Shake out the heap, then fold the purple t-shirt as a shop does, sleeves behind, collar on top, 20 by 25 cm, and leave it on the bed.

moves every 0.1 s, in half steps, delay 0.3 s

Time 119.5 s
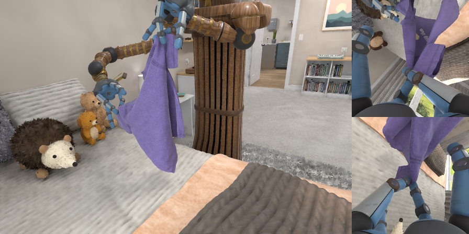C522 R427576472544560433424486437000t500490681i616500677m501507683r385500677e386525622 L485505440445581480567557547000t500485671i616500677m479509667r371500671e490475549

R491466518510502522500 L518522491498490497500
R492464517510502522500 L516520492499490496500
R493464514510502522500 L516520492499488496500
R494466516510502522500 L516522492498488497500
R492464517508500523500 L513522491498490497500
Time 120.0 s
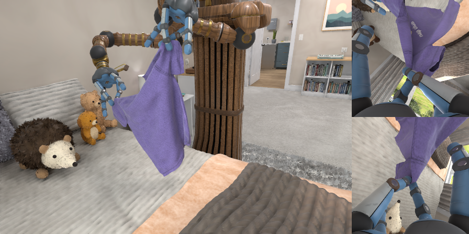C522 R423567477529573438427475437000t500491681i616500677m500507683r385500677e387499623 L489511437450583474565555553000t500485671i616500677m479509667r371500671e488480549

R494462516508500523500m500448458e516446492 L512522492501490497500e498512497
R496462515509502521500e512464492 L513524494499490496500e497512499
R497462514509502521500e508478490 L513524494498490497500
R496462515510502522500e507484488 L511526495498490497500
R497460514510502522500e506488487 L510526493499490496500
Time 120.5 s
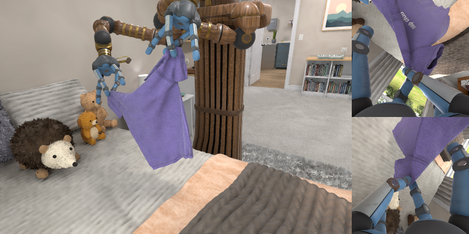C522 R419557482511582444433465435000t500491681i616500677m500507683r385500677e391480621 L492517434456584469561553559000t500485671i616500677m479509667r371500671e486485549

R499460513508502523500e506488484 L510526493499490496500
R501460512508502523500e507488481 L510526493498490497500
R502460511510502522500e506490477 L507528496498490497500
R502458511510502522500e507492474 L506528498499490496500
R501462509509502521500e504498473 L506526498499490498500
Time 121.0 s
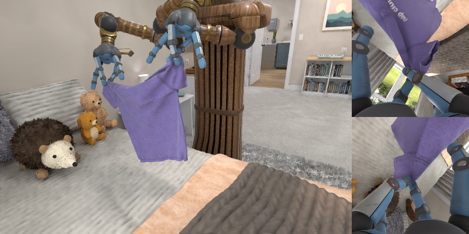C522 R416546486493587451439457433000t500491681i616500677m500507683r385500677e393474620 L494524432463586464557551564000t500485671i616500677m479509667r371500671e485491551

R503468508507502517500e502504474 L504524499499492498500
R503476505504502514500e502504477 L504518499499494498500
R504482502505502511500e501502480 L504514499499496498500
R506490501
hold
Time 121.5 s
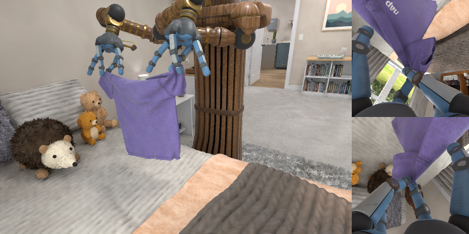C522 R415535489475587458447451430000t500491681i616500677m500507683r385500677e394473615 L495531431468586460552551569000t500485671i616500677m479509667r371500671e484498553

hold
hold
L503502501
hold
hold
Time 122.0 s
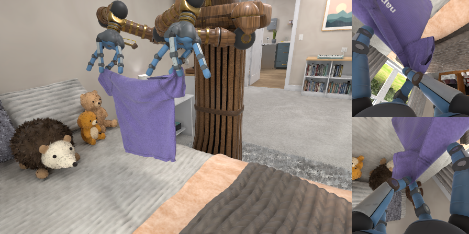C522 R415533489471587460449450430000t500491681i616500677m500507683r385500677e394473613 L495533430470586459551551569000t500485671i616500677m479509667r371500671e483500554

hold
hold
hold
hold
hold
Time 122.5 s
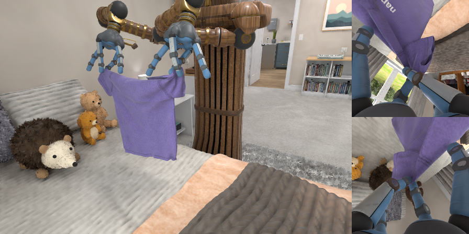C522 R415533489471587460449450430000t500491681i616500677m500507683r385500677e394473613 L495533430470586459551551569000t500485671i616500677m479509667r371500671e483500554

hold
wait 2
R501428497498500501500e498510489 L502428496502498499500
R499368496e497518478 L501366494
R503404501e499514477 L506400498
R503488498 L503490498
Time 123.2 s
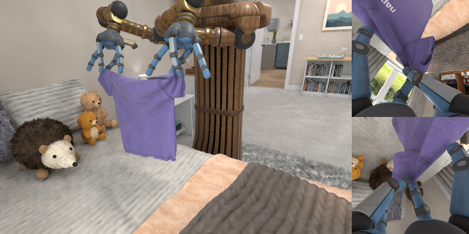C522 R415533489471587460449450430000t500491681i616500677m500507683r385500677e394473613 L495533430470586459551551569000t500485671i616500677m479509667r371500671e483500554

R495614489e482560488 L493616490e490562499
R489704483e472602490 L490704485e484612508
R492654488e481578493 L493654490
R501534497e496516498 L501534497
R504384499e516442494 L503386498
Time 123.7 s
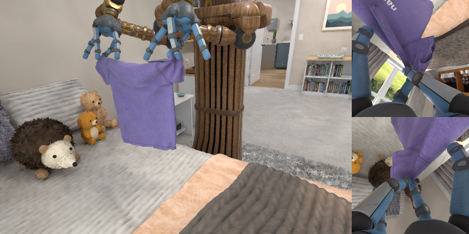C522 R414524488470587460449450430000t500491681i616500677m500507683r385500677e392481609 L495524429471587460551550570000t500485671i616500677m479509667r371500671e484495551

R504294495e531402484 L503298493e519386461
R507346496e525430483 L506350494
R502470492e507488488 L502470492
R484620479e483560489 L485618481
R474710472e475602483 L475708473
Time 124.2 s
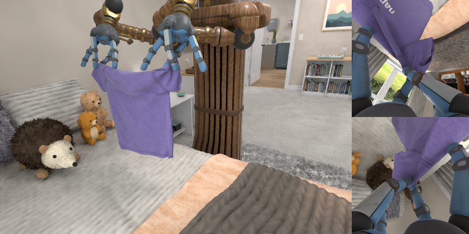C522 R412515485470586459449449431000t500491681i616500677m500507683r385500677e394476608 L492515426470586459551550570000t500485671i616500677m479509667r371500671e485489548

R481656474 L481656474
R493552483 L492554484
R508498497
L512496507
R505498504
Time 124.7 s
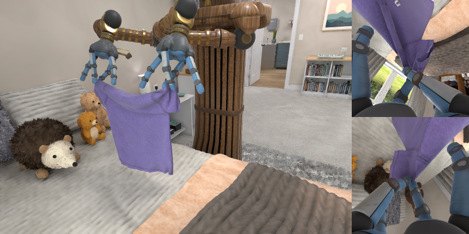C522 R407544480471587460449450430000t500491681i616500677m500507683r385500677e391492605 L488544421471587460551549570000t500485671i616500677m479509667r371500671e483506548

hold
hold
hold
hold
hold
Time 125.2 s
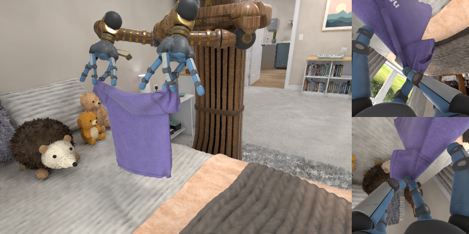C522 R408544480470586459449450430000t500491681i616500677m500507683r385500677e391492605 L489544421471587460551550570000t500485671i616500677m479509667r371500671e483507548

hold
hold
hold
hold
hold
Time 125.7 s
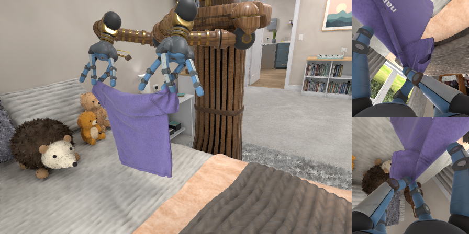C522 R408544479470586459449450430000t500491681i616500677m500507683r385500677e390492604 L488544421471587460551550570000t500485671i616500677m479509667r371500671e483507548

hold
hold
hold
hold
hold
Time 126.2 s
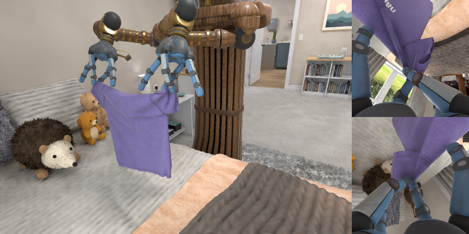C522 R408544479471586459449450430000t500491681i616500677m500507683r385500677e390492604 L488544421471587460551550570000t500485671i616500677m479509667r371500671e483507548

hold
hold
hold
hold
hold
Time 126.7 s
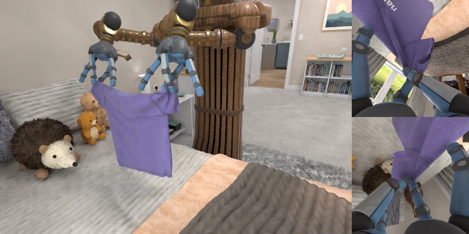C522 R408544479471586459449450430000t500491681i616500677m500507683r385500677e390492604 L488544421471587460551550570000t500485671i616500677m479509667r371500671e483507548

hold
hold
hold
hold
hold
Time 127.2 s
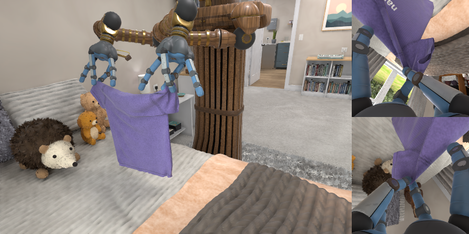C522 R408544479471586459449450430000t500491681i616500677m500507683r385500677e390492604 L488544421471587460551550570000t500485671i616500677m479509667r371500671e483507548

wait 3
R499498491 L499502488
R493496478498500501500 L494502477499500503500
R489494466498500504500 L489502466498500504500
R485494459496500505500 L487504458495500503500e505496468
R481494453495500503500e509498470 L481506453495500503500
R477494451495498503500 L477504448495500503500
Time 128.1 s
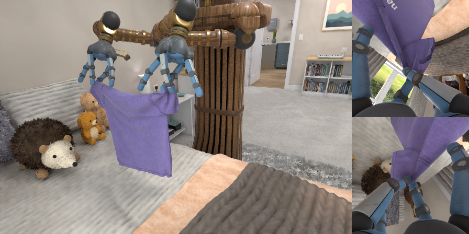C522 R406543477470586459449449430000t500491681i616500677m500507683r385500677e391492603 L487544418470587460551550570000t500485671i616500677m479509667r371500671e483507545

R474494450494500506500 L476504449493500504500
R474498450493500504500 L474510450493500504500
R472498451495500503500e512506463 L471512449493500504500
R470500451495500503500e513504462 L471514449
R467502450e514512460 L468520449498500504500
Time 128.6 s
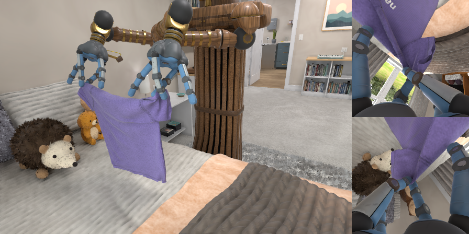C522 R400542463467584456451445432000t500491681i616500677m500507683r385500677e393493594 L481545405468584456549554568000t500485671i616500677m479509667r371500671e485507536

R469508453e516512456 L468528452
R479512468501500502500 L479532468496506498500
R492516488502500499500 L492534488497512492500
R508526509505500497500 L504532507497518488500
R517536522507500496500 L514530517496524483500
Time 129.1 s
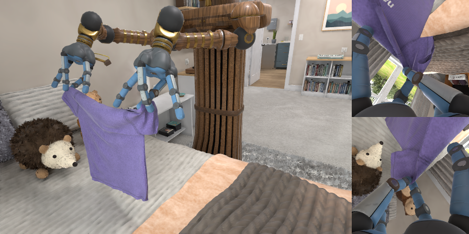C522 R390542449467582454452443433000t500491681i616500677m500507683r385500677e397495584 L471550390466583455548556567000t500485671i616500677m479509667r371500671e488510525

R522542526507500496500 L516532521498526482500e502516496
R523546528507500496500 L519536521498526482500
R524546529507500496500 L522538522500522486500
R525546531505500497500e494518509 L521540524501516490500
R525544531505500497500e495510511 L523540528500512493500
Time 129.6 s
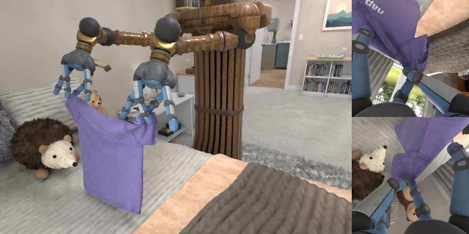C522 R391551451469586458450448431000t500491681i616500677m500507683r385500677e396499583 L471559391469586459567550555000t500485670i616500677m479510666r371500671e488517524

R528544534505500497500 L527542533502512492500
R529544536505500497500 L528544534501514490500e499526513
R529546536505500497500 L527542533499514491500e498522516
R529546536505500497500 L528544532500514493500
R532546537505500497500 L528544534502514492500
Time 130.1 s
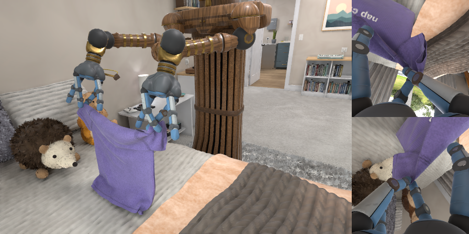C522 R398564460472589463448453428000t500491681i616500677m500507683r385500677e394504588 L477571399472589463580543542000t500485670i616500677m479510666r371500671e487524528

R530546538505500497500 L529544536501512490500
R529544536e494518516 L528542534501512490500
R529544536503500498500e497516509 L527542533500512493500
R529544536505500497500e496518512 L528542532501512494500e502520513
R529544536505500497500e494520513 L528542534503512493500
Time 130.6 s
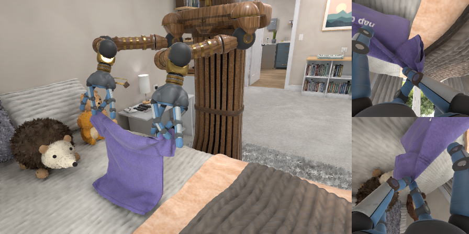C522 R405577470475591466447458427000t500491681i616500677m500507683r385500677e391510593 L484582408475591466588536531000t500485670i616500677m479510666r371500671e487533535

R529542536503500498500e496520512 L528540534501510494500e502510506
R529544536503500498500e496522512 L528542534501510494500e505530518
R529542536505500497500e498520511 L526540536501510494500e508536519
R530544538e498522511 L529542536501512494500e508532519
R529542536503500498500e497522514 L528542534501512494500e507528517
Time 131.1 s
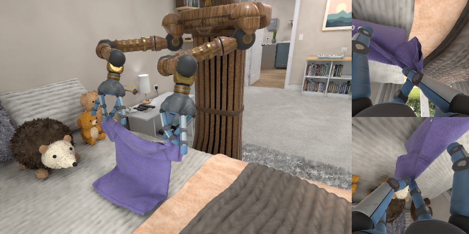C522 R413589480477592469446461425000t500491681i616500677m500507683r385500677e390516598 L491594418477592469593530520000t500485670i616500677m479510666r371500671e487540541

R530542538503500498500e499520513 L529542533501510494500e506528520
R530542538503500498500e499520513 L528540534501510494500e508528519
R530540538505500497500e499520513 L529538536503512493500e509528521
R530540538505500497500e499520513 L530538535502512492500e511530519
R530540538503500498500e499520513 L529538536501512494500m521522481e510528522
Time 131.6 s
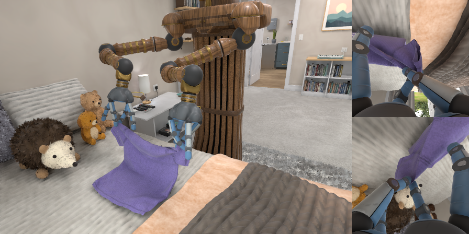C522 R420601491479593472445464424000t500491681i616500677m500507683r385500677e389522603 L498605427479594472596525510000t500485670i616500677m479510666r371500671e489550548

R531540539505500497500e499520513 L530538538501514494500e511526519
R531538539e501520512 L528534539503514493500
R532538541505500497500e501518512 L530536538503514493500
R532536541505500497500 L529536536503516493500
R532536541505500497500 L532534537503516493500
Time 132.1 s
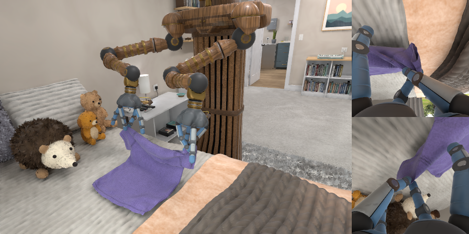C522 R428612501482595475444469423000t500491681i616500677m500507683r385500677e389528607 L505616438481595475598519498000t500485670i616500677m479510666r371500671e492559556

R532536541505500497500 L530532538501516494500
R532536541505500497500e501516512 L531532539501514494500
R533534543505500497500e501512509 L531532539503514493500e514522524
R533532543505500497500 L531530539503516493500e514520522
R533532543505500497500 L531526539503520493500e518524519
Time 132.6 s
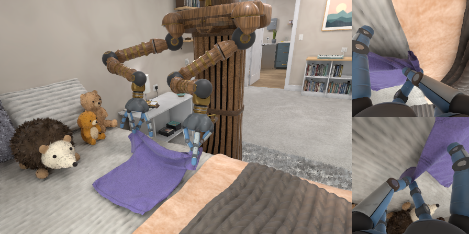C522 R436622513484596479443473422000t500491681i616500677m500507683r385500677e389535612 L513625448484596479598513484000t500484670i616500677m479510666r371500671e497568563

R536530543507500496500 L533524538504522492500e519528518
R534528544507500496500 L531524539504524492500e522528519
R533526543507500496500 L531524539504522492500m521522482e522526519
R531524539507500496500 L529520536504520492500e519524518
R529520536507500496500 L525516531504518492500e517520515
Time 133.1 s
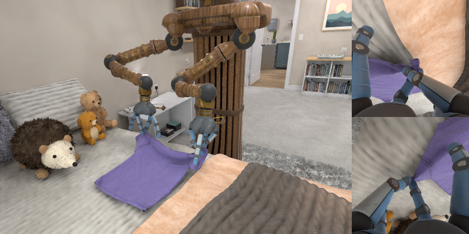C522 R445631525488598483442479421000t500491681i616500677m500507683r385500677e390540615 L521632460487598483594507467000t500484670i616500677m479510666r371500671e503576571

R522516529 L521514524504514495500e512514511
R516512521503500498500 L515510519503510498500
R511506512 L508506509502506499500
hold
L503502501
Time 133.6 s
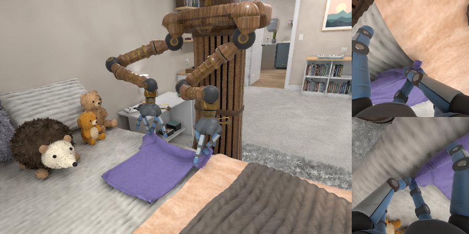C522 R452637536491599488442485420000t500491681i616500677m500507683r385500677e390545618 L528637469491599488587502450000t500484670i616500677m479511666r371500671e509583577

hold
hold
hold
L501502502
hold
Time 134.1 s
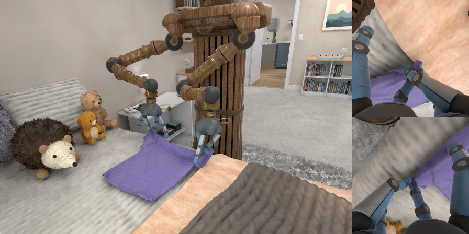C522 R453638537492599489442486420000t500491681i616500677m500507683r385500677e391545619 L529638470491599489586502448000t500484670i616500677m479511666r371500671e509584578

hold
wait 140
R502496499 L502496499
R503490498 L501490497
R502484496 L501486497501500497500
R501480494 L499480496502500496500
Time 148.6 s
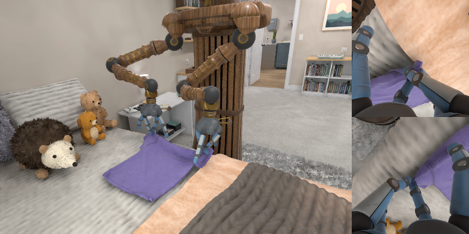C522 R453638537492599489442486420000t500491681i616500677m500507683r385500677e391545619 L529638470491599489586502448000t500484670i616500677m479511666r371500671e509584578

R500476493501498502500 L500476493503500498500
R497474492 L499474491
R496472491 L496474491503500498500e482482476
R496470491 L494472492503500498500e478476474
R496470491497500502500 L493470490505500497500e468462473
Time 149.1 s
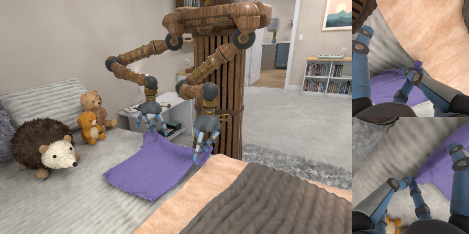C522 R453633536492599489442486420000t500491681i616500677m500507683r385500677e390543618 L528633469493599491586501448000t500484670i616500677m479511665r371500671e508583575

R495470489493500504500 L495470489505500497500e461448471
R495480489493500504500 L494478487505500497500e470458472
R495492489493500504500 L494492487504500495500e483480475
R493510490494500506500 L492512488504500495500
R493524490494500506500 L492524488505500497500
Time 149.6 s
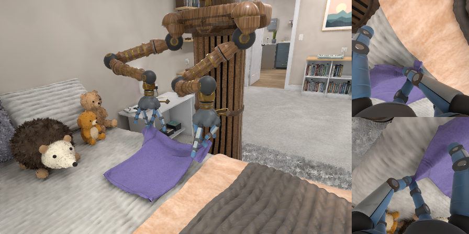C522 R451624533490599487443483420000t500491681i616500677m500507683r385500677e389538617 L526624466496600494586501448000t500484670i616500677m479511665r371500671e501575568

R495530489495500503500e502506499 L492530488505500497500
R495530489495500503500 L494530487
R491528487495500503500 L493530486
R491526487497500502500 L493528486
R491524487497500502500 L490524485
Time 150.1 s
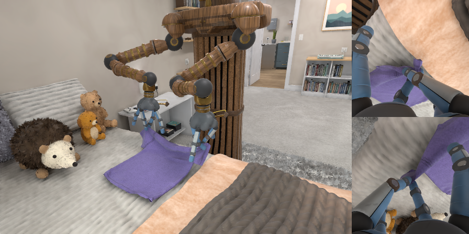C522 R449627529486597482443477421000t500491681i616500677m500507683r385500677e389539616 L524627463500600499586500448000t500484670i616500677m479511665r371500671e500573563

R491524487497500502500 L490524485
R490524485497500502500 L490524485
R491522482495500503500 L491524482e496496483
R491522482 L489522483
R492522484497500502500 L489522483
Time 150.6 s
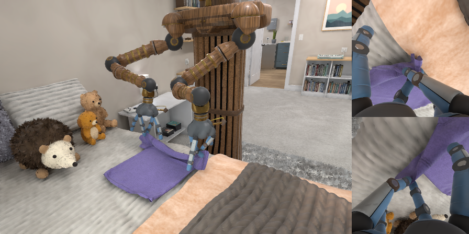C522 R446634525484596478444473422000t500491681i616500677m500507683r385500677e390544616 L521634459501600500586499448000t500484670i616500677m479511665r371500671e501575561

R489520483497500502500e502500492 L491522482
R489520483497500502500 L489520483
R488520482497500502500 L488520482
R489520481497500502500 L488520482
R489516483498500504500 L489518483
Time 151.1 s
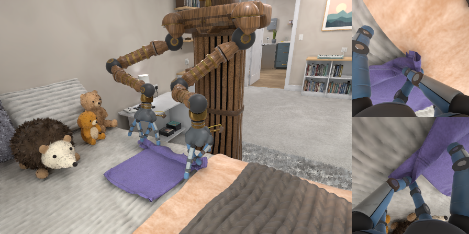C522 R442640520482595476444470423000t500491681i616500677m500507683r385500677e391547615 L517641454500600500586499448000t500484670i616500677m479511665r371500671e501576557

R491514487497500502500 L492514484
R492510488497500502500 L494510487
R496508491 L496508491
hold
hold
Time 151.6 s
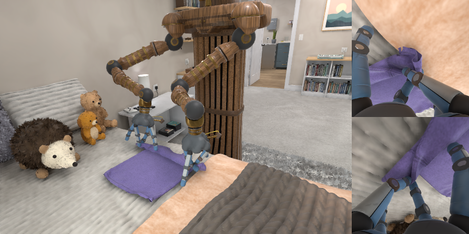C522 R438645515480594473445467424000t500491681i616500677m500507683r385500677e393549613 L513645449500600500586499448000t500484670i616500677m479511665r371500671e502577553

hold
R501500502
hold
hold
R500500500
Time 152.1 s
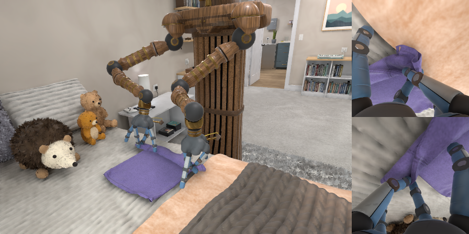C522 R438646514480594473445466424000t500491681i616500677m500507683r385500677e393550612 L513646447500600499586499448000t500484670i616500677m479511665r371500671e502577552

hold
hold
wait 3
R506502506498500501500 L506502506
R509504511495500503500 L509504511e496494501
R513504516493500504500 L513504516501500502500
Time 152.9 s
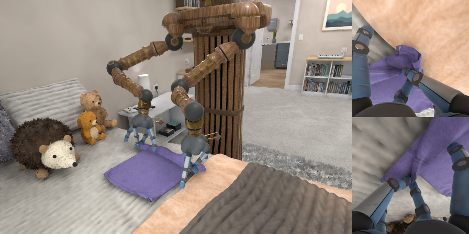C522 R437646514480594473445466424000t500491681i616500677m500507683r385500677e393550613 L513646447500600499586499448000t500484670i616500677m479511665r371500671e502577552

R515504519493500504500e501504512 L515502519
R517506522492500506500e500504514 L520502523
R518506524492500506500 L522504526502500499500
R520504527 L523504528
R522504526 L522504526
